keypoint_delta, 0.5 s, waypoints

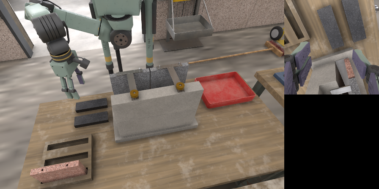R -271 475 461, 0 100 0, 17 0 99, 69. Base. Camera 711, -3 75 66, 100 4 0

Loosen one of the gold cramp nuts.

R576428491473500510528500490 B500500500
